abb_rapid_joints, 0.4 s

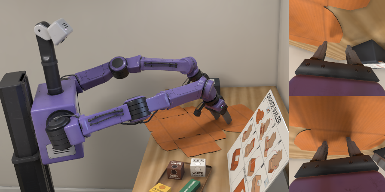R joints 101 3 65 33 -47 -65 19, 762 -64 20, 46 22 -86, -43 90 0, 60. L joints 108 5 52 35 -47 -65 52, 781 138 56, 55 -1 -84, -9 99 -7, 60. Torso joints 567. Base. Camera 204 -1480 742, 14 92 -36, 98 -18 -10
T_ROB_R: MoveAbsJ [100.9,3.5,65.1,33.5,-46.8,-65.3,19.4], vmax, fine, tool0;
T_ROB_R: g_MoveTo 60.3;
T_ROB_L: MoveAbsJ [107.8,5.0,52.4,35.3,-47.1,-64.8,51.6], vmax, fine, tool0;
T_ROB_L: g_MoveTo 60.2;
Set_torso [567.4];
Set_base [0.0,0.0,0.0];

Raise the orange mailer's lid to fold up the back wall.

T_ROB_R: MoveAbsJ [99.0,1.9,65.6,30.0,-46.0,-66.4,17.5], vmax, fine, tool0;
T_ROB_R: g_MoveTo 60.6;
T_ROB_L: MoveAbsJ [105.9,3.2,53.1,30.8,-46.3,-65.9,49.8], vmax, fine, tool0;
Set_torso [566.3];
